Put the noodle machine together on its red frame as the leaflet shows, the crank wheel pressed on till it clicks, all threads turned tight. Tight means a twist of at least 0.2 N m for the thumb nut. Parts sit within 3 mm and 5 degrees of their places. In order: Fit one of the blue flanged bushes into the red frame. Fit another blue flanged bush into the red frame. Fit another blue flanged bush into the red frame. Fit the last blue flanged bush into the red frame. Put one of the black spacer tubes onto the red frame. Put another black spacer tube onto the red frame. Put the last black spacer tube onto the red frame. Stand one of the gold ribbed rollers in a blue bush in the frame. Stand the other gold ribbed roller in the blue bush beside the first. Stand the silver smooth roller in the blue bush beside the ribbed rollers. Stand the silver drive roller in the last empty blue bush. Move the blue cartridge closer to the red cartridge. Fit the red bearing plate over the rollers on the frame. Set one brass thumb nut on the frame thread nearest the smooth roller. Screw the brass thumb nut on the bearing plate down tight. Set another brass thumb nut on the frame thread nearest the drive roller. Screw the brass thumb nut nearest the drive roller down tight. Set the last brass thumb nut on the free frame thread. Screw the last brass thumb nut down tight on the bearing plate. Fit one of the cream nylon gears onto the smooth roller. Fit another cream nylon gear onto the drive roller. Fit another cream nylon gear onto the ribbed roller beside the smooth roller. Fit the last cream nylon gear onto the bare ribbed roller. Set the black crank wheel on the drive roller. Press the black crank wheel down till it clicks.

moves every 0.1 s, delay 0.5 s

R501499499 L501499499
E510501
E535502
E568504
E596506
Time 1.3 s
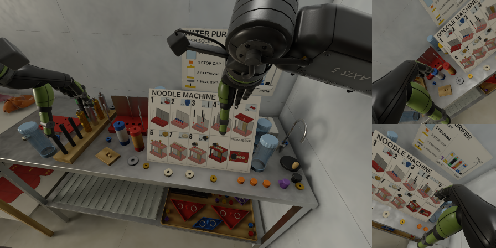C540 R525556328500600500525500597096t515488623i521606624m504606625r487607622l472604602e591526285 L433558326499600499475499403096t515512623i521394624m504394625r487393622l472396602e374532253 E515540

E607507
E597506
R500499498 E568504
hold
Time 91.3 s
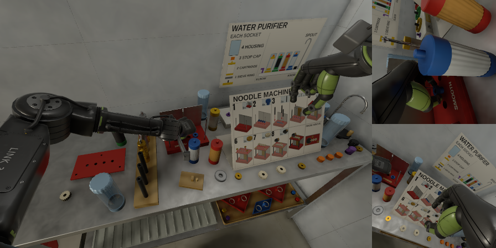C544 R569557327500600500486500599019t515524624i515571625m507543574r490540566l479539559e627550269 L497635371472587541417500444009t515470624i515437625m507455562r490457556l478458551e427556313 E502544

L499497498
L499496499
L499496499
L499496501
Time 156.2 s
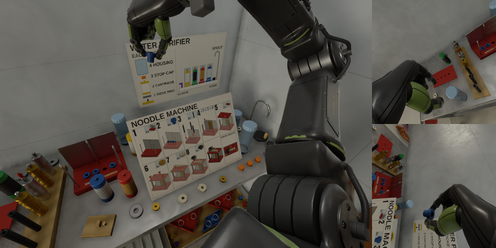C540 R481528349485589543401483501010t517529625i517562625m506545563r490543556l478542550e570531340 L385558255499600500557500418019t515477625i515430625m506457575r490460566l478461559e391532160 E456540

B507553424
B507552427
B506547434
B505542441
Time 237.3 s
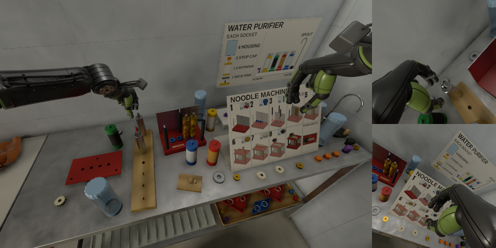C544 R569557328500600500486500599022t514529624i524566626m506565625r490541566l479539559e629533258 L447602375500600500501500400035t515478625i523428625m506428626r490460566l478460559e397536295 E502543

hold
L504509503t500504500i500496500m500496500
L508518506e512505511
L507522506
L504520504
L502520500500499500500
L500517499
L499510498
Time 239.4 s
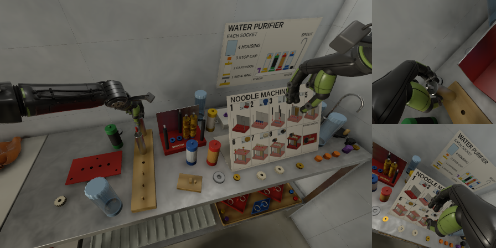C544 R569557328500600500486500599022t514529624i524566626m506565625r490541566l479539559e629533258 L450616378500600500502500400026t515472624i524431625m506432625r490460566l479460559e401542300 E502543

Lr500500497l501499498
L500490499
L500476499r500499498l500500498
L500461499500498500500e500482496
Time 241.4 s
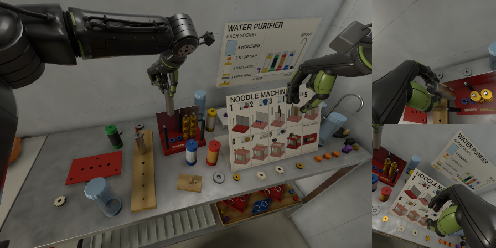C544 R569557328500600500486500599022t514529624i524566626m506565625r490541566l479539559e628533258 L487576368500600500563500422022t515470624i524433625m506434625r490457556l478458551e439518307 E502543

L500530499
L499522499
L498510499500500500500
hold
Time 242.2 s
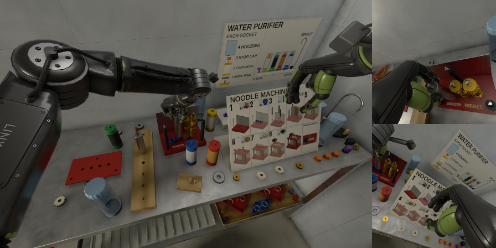C544 R569557328500600500486500599022t514529624i524566626m506565625r490541566l479539559e628533258 L492605367500600500572500431022t515470624i524433625m506434625r490457556l478458551e447532312 E502543

L500503507
L500504507
L500503506
L500501504
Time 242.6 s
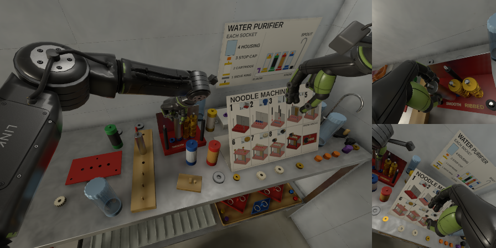C544 R569557328500600500486500599022t514529624i524566626m506565625r490541566l479539559e628533258 L492606367500600500572500431022t515470624i524433625m506434625r490457556l478458551e447533312 E502543

L499500502
L499501500
L499503499
L499505499
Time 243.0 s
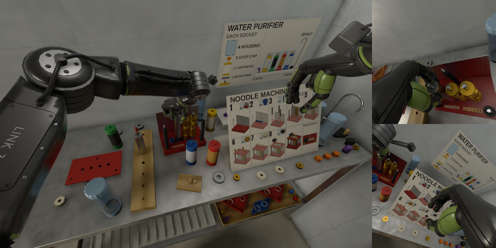C544 R569557328500600500486500599022t514529624i524566626m506565625r490541566l479539559e628533258 L492608370500600500572500431022t515470624i524433625m506434625r490457556l478458551e448535313 E502543

L499505499
L499502499
hold
hold
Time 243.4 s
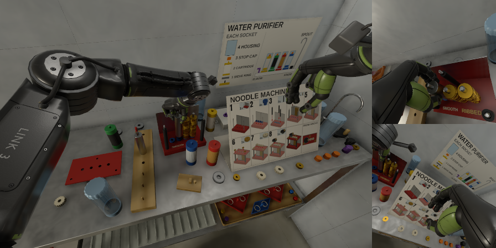C544 R569557328500600500486500599022t514529624i524566626m506565625r490541566l479539559e628533258 L492609371500600500572500431022t515470624i524433625m506434625r490457556l478458551e449536313 E502543

hold
hold
hold
L498498498
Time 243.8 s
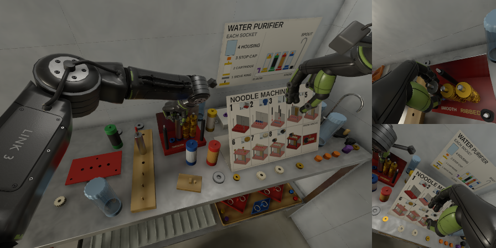C544 R569557328500600500486500599022t514529624i524566626m506565625r490541566l479539559e628533258 L492611371500600500572500431022t515470624i524433625m506434625r490457556l478458551e449537313 E502543

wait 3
L499501499
L499504500
L499506499
L499506499
hold
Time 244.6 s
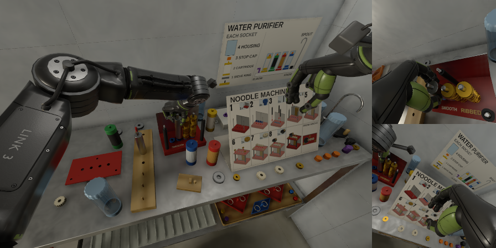C544 R569557328500600500486500599022t514529624i524566626m506565625r490541566l479539559e628533258 L492611371500600500572500431022t515470624i524433625m506434625r490457556l478458551e449537313 E502543

L499502498
hold
hold
Rt501489501i499510500m500511500 L499503499t501488497i499506499m500505499
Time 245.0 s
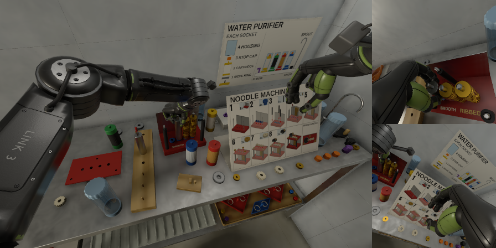C544 R569557328500600500486500599022t514529624i524566626m506565625r490541566l479539559e628533258 L492613371500600500572500431022t515470624i524433625m506434625r490457556l478458551e449539314 E502543

Lt501500500i500500501m500501500
Rm500508500 Lt500502500i500498500m500498500
Lt500504500i500496500m500496500
Lt500503500i500496500m500495500
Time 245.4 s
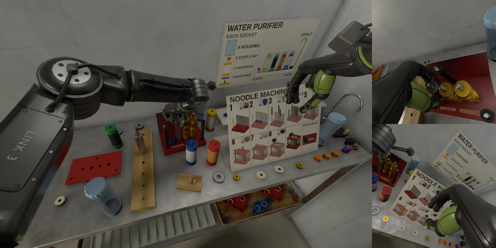C544 R569557329500600500486500599022t514529624i524566626m506565625r490541566l479539559e628533259 L492613371500600500572500431022t515470624i524433625m506434625r490457556l478458551e449539314 E502543

Li500498500m500497500
Lm500499500
Li500501500
Lt500502500r500501502l500501501
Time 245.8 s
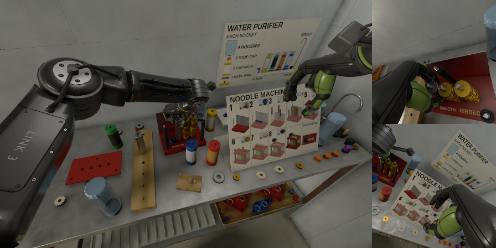C544 R569557329500600500486500599042t515519625i523575626m506576625r490541566l479539559e628533259 L492614371500600500572500431026t515473624i524431626m506433625r490457556l478458551e449539314 E502543

Lr500502504l500501503
L499491499t500502500i500499500r500501503l500501503
L499478499m500499500r500501506l501501505
L499466499l500501503
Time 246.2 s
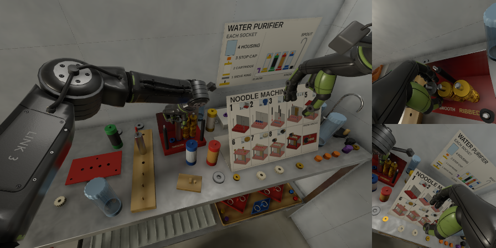C544 R569557328500600500486500599043t515518625i523576626m506576625r490541566l479539559e628533258 L492614371500600500572500431032t515475624i524429625m506429625r490457556l478458551e449540314 E502543

L498461498500501500500r500501505l500500503
L496457497500506500500r500500502l500500502
L493453494500512500500t500501500r500500502
L486452489500515500500e471471488
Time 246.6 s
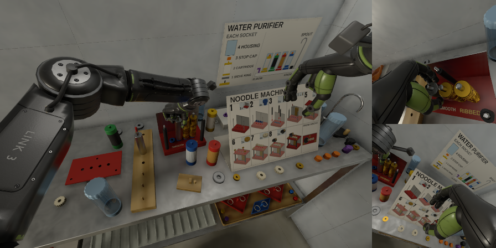C544 R569557328500600500486500599043t515518625i523576626m506576625r490541566l479539559e628533258 L492612371500600500572500431034t515477624i524429626m506429625r490459559l478460554e449539314 E502543

L478454484500517500500l501500501e462471484
L471460479500517500500e454476481
L466467474500517500500e448483478
L463472472500517500500e445489474
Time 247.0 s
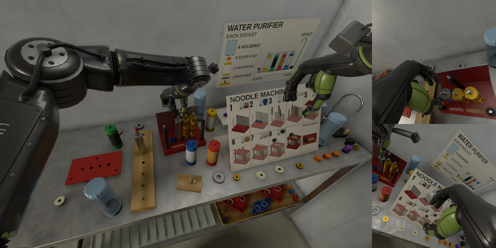C544 R569557328500600500486500599043t515518625i523576626m506576625r490541566l479539559e628533258 L491595371500600500568500426034t515478624i524428626m506428625r490460565l478460558e446531312 E502543

L461474471500517500500l500501501e445494471
L460475470500517500500e446499467
L460476471500517500500e449503465
L460476470499517500500
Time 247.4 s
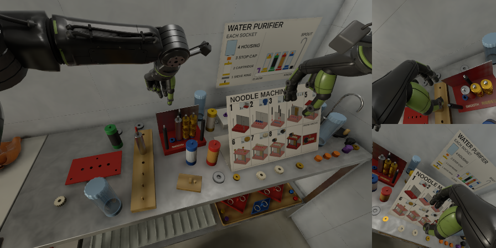C544 R569557328500600500486500599043t515518625i523576626m506576625r490541566l479539559e628533258 L482577363500600500548500412035t515478624i524428626m506428625r490460566l479460559e429519305 E502543

L461475470500517500500
L461476471500517501500
L460476471499518501500
L465485474499516500500
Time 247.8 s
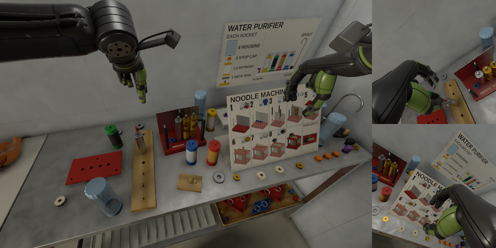C544 R569557329500600500486500599043t515518625i523576626m506576625r490541566l479539559e629533258 L466566351500600501523501403035t515478624i524428626m506428625r490460566l479461560e406516292 E502543

L473501480500514500500
R498490500500498500500 L485509488500510501500
R495474501501494500500 L494506494
R485466503501491499500 L499501498
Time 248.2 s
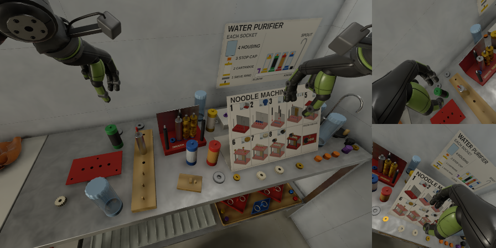C544 R569557329500600500486500599043t515518625i523576626m506576625r490541566l479539559e629534259 L449556339500600501498501400035t515478624i524428626m506428625r490460566l479461560e386521276 E502543

R468472506501489499500
R455486509501488499500
R448502510501488499500e478484528
R447513510501488499500e477488528
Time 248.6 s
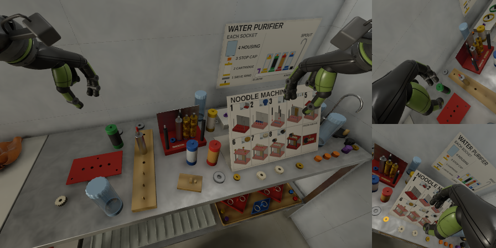C544 R569554329500600500483500599043t515518625i523576626m506576625r490541566l479539559e629533259 L440556332500600501480501402035t515478624i524428626m506428625r490460566l479461560e377531265 E502543

R449517510501489499500e476492529
R449518511501489499500e473495531
R450517511501488500500e471496530
R450517510502488500500
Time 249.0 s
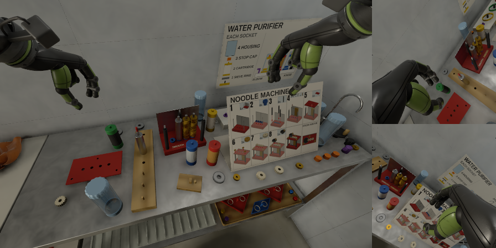C544 R554545333502600501467499594043t515518625i523576626m506576625r490541566l479539559e622526268 L440557332500600500480500402035t515478624i524428626m506428625r490460566l479461560e376531264 E502543

R449517510502488500500
R449517510501488499500
R450516510501488499500
R450517510502488500500e461505524
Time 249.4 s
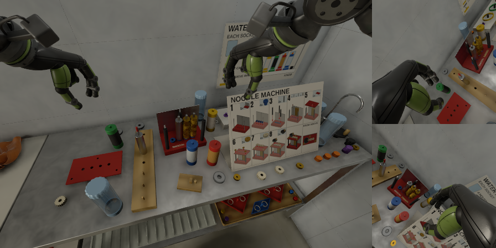C544 R532552338503600503452499588043t515518625i523576626m506576625r490541566l479539559e611521281 L440556332500600500480500402035t515478624i524428626m506428625r490460566l479461560e376531264 E502543

R450517510502489500500e459506522
R451517511501489499500e457509520
R450517511501488499500e456512518
R451517511501488500500
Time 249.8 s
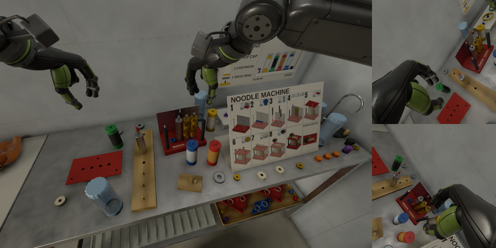C544 R509560343504600505436499577043t515518625i523576626m506576625r490541566l479539559e596521293 L440557332500600500480500402035t515478624i524428626m506428625r490460566l479461560e376531264 E502543

R451517510502488500500
R454523509502489500500
R459531508502489500500
R470539507501488499500e467529506
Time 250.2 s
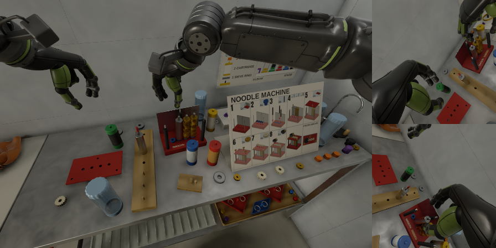C544 R488568348505600507424500565043t515518625i523576626m506576625r490541566l479539559e578524303 L440556331500600500480500402035t515478624i524428626m506428625r490460566l479461560e377531264 E502543

R481546504501488499500
R491546502502491500500e489538505
R498540500
R501527499501499501500
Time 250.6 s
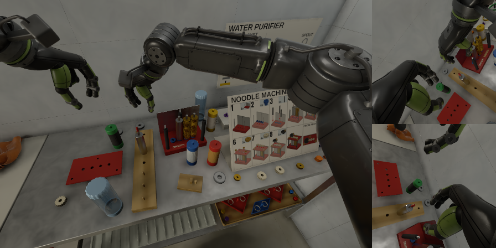C544 R467578353505599509414500551043t515518625i523576626m506576625r490541566l479539559e559532309 L440557331500600500480500402035t515478624i524428626m506428625r490460566l479461560e377531264 E502543

R502511499
R501502499500500500500
hold
hold
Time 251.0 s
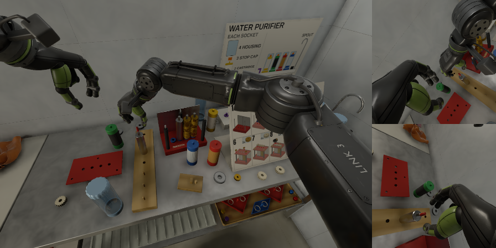C544 R459597355505599511407500537043t515518625i523576626m506576625r490541566l479539559e549546311 L440557331500600500480500402035t515478624i524428626m506428625r490460566l479461560e377531264 E502543

hold
R502498499 L502499499
R503497498 L503499499
L503499499
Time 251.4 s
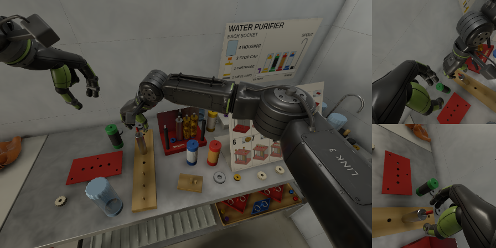C544 R459603355505599512407500537043t515518625i523576626m506576625r490541566l479539559e549551312 L440556331500600500480500402035t515478624i524428626m506428625r490460566l479461560e377531264 E502543

L503499499
hold
hold
R499509498
R498518498e496516500
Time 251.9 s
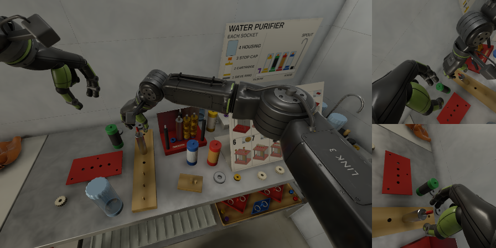C544 R459602355505599511407500537043t515518625i523576626m506576625r490541566l479539559e549550312 L440557331500600500480500402035t515478624i524428626m506428625r490460566l479461560e377531264 E502543

R499521498e496523500 Le500498498
R500518499
R501516499
R501516498
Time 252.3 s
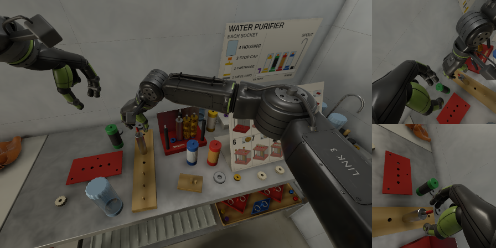C544 R459602355505599511407500537043t515518625i523576626m506576625r490541566l479539559e549550312 L441557331500600500480500402035t515478624i524428626m506428625r490460566l479461560e377531264 E502543

R501509498
hold
R501499499
hold
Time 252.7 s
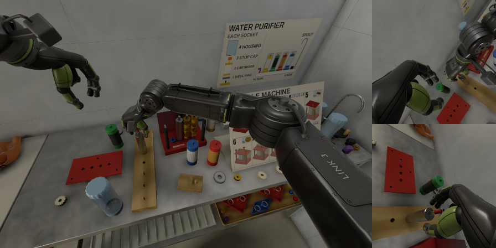C544 R458610354505599511407500537043t515518625i523576626m506576625r490541566l479539559e549557312 L441556332500600500480500402035t515478624i524428626m506428625r490460566l479461560e377530264 E502543

Rt500508500i500493500m500494500
R501498499t500512500i500487500m500488500
Rt500505499i500497499m500498499
Rt500513497i500494498m500495498r500500499l500501499
Rt501521494i499491497m500493497r500500497l500500497
Rt502525492i499487497m499488497
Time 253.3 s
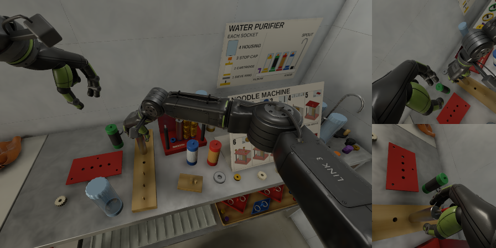C544 R458615354505599511407500537043t515518625i523576626m506576625r490541566l479539559e548560312 L441557331500600500480500402035t515478624i524428626m506428625r490460566l479461560e377530264 E502543

Ri498486496r500500497l501500497
Rt502516495i498489497m500494498r500500497
Rt502515495l501501498
Rr500500497l500501498
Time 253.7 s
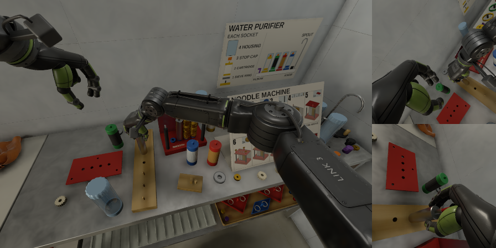C544 R458615354505599511407500537027t515527624i523568625m506569624r490541566l479539559e548560311 L441557331500600500480500402035t515478624i524428626m506428625r490460566l479461560e377530264 E502543

Rl500500498
R501496499t503516495r500501497l500500498
R501484499
R501468499
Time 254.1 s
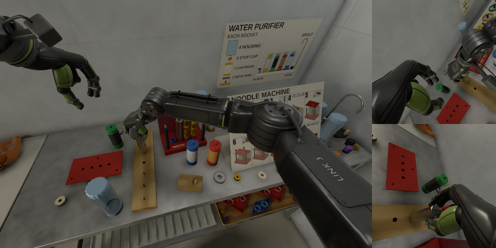C544 R458615354505599511407500537022t515530624i524568625m506566624r490540561l479539555e548560311 L441557331500600500480500402035t515478624i524428626m506428625r490460566l479461560e377530264 E502543

R501457499500502500500t502518494i498488497m500494498r499501498l500501499
R502451499500505500500t502521493i498486496m500493497e497472500
R503447499500507500500t502523492i498485496m500491497r500501499l500501499e499467498
R505444500500509500500r500501499l500501499e498467497
R511445502500510500500t503523492e502470496
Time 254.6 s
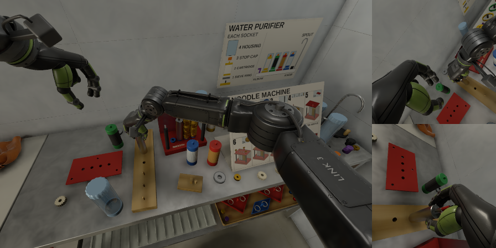C544 R458613354505599511407500537023t515529624i524568625m506565624r490541558l479540552e548559311 L441557331500600500480500402035t515478624i524428626m506428625r490460566l479461560e377530263 E502543

R520449505500510500500e507472496
R533461510500509500500e519479497
R543476514500509500500e528488498
R549495517500510500500e534499499
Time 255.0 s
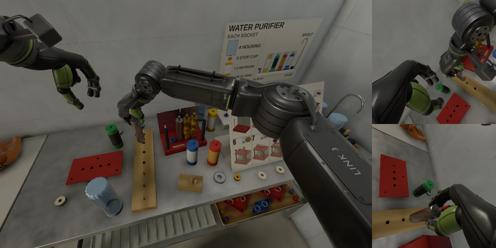C544 R458593355505599511410500543022t515530624i524568625m506565624r490542556l478541551e549548311 L441557331500600500480500402035t515478624i524428626m506428625r490460566l479461560e377530263 E502543

R547513515500510500500e533508500
R533529510500509500500e524514501
R517538505500507500500e512517502
R506539501500504500500e506518502
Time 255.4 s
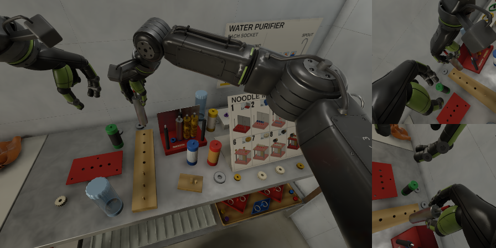C544 R467573357507599510417500555022t515530624i524567625m506565624r490543556l478542551e554536310 L441557331500600500480500402035t515478624i524428626m506428625r490460566l479461560e378530264 E502544

R502535499e503518502
R501531498e500515502
R501531498
R502530499
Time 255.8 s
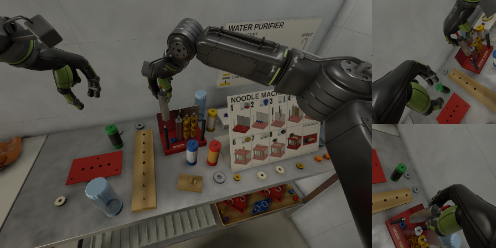C544 R484578364508599509425500567022t515530624i524567625m506565624r490543556l478542551e567538310 L441557331500600500480500402035t515478624i524428626m506428625r490460566l479461560e377530263 E502543

R501527499
R501516499
hold
hold
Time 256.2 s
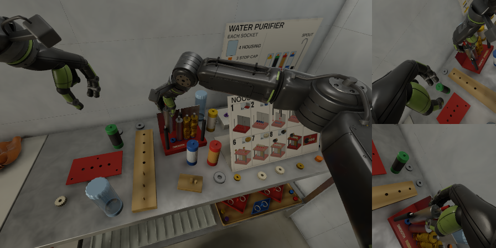C544 R486594364508599509428500569022t515530624i524567625m506565624r490543556l478542551e569545311 L441557331500600500480500402035t515478624i524428626m506428625r490460566l479461560e377530263 E502543

hold
hold
hold
R503498500500500501500
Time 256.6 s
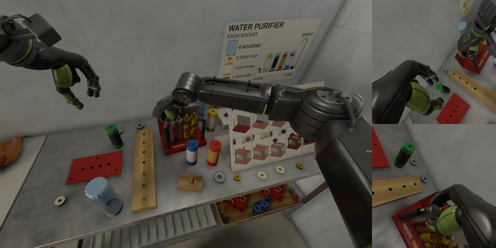C544 R486605364508599509428500569022t515530624i524567625m506565624r490543556l478542551e569552311 L441556331500600500480500402035t515478624i524428626m506428625r490460566l479461560e377530263 E502543

R505498502499500502500
R506498502499500503500
R506498502499501503500
hold
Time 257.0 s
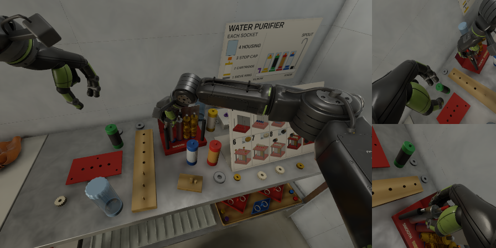C544 R486605364508599509428500569022t515530624i524567625m506565624r490543556l478542551e569552311 L441556331500600500480500402035t515478624i524428626m506428625r490460566l479461560e377530263 E502543

hold
hold
hold
hold
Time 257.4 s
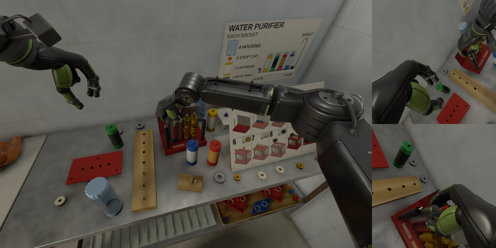C544 R487605365506600508428499569022t515530624i524567625m506565624r490543556l478542551e571552311 L441556331500600500480500402035t515478624i524428626m506428625r490460566l479461560e377530263 E502543

hold
hold
hold
R501499502
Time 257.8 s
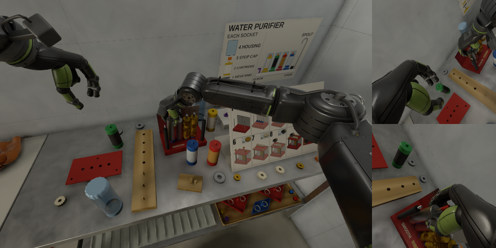C544 R488605366504600507428498570022t515530624i524567625m506565624r490543556l478542551e571553311 L441556331500600500480500402035t515478624i524428626m506428625r490460566l479461560e377530263 E502543

R501501506
R501502506
R502501505
R502500503
R502499502
R501500500
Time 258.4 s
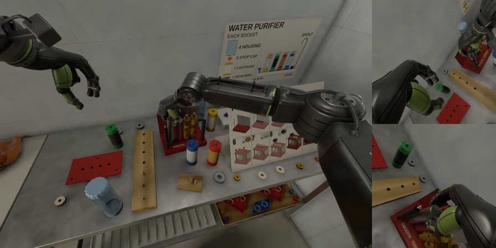C544 R488606366505600507428498570022t515530624i524567625m506565624r490543556l478542551e571553311 L441556331500600500480500402035t515478624i524428626m506428625r490460566l479461560e377530263 E502543

R501502499
R501505499
R501505499
hold
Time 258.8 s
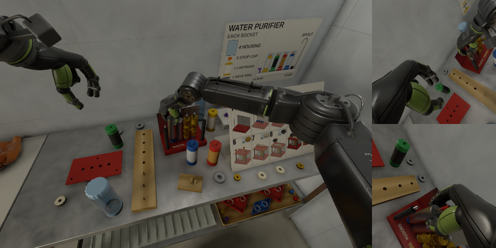C544 R488607369505600507428498570022t515530624i524567625m506565624r490543556l478542551e570554311 L441556331500600500480500402035t515478624i524428626m506428625r490460566l479461560e377530263 E502543

R501499498
Rt504523492i498485495m500491496
hold
R501499499
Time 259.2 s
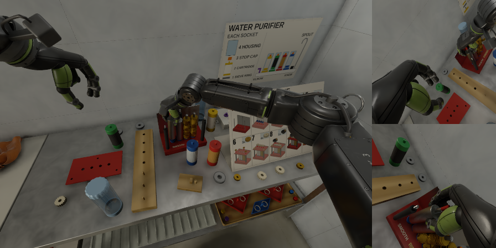C544 R488609369505600507428498570022t515530624i524567625m506565624r490543556l478542551e570555311 L441556331500600500480500402035t515478624i524428626m506428625r490460566l479461560e377530263 E502543

R501501499
R501504499
R501506499
R501506498
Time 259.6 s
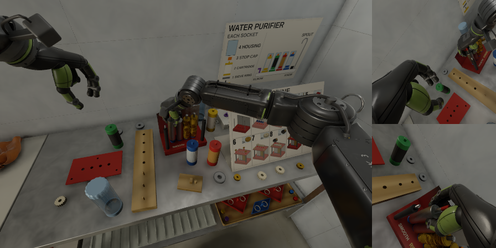C544 R488610369505600507428498570022t515530624i524567625m506565624r490543556l478542551e570556311 L441556331500600500480500402035t515478624i524428626m506428625r490460566l479461560e377530263 E502543

hold
hold
hold
hold
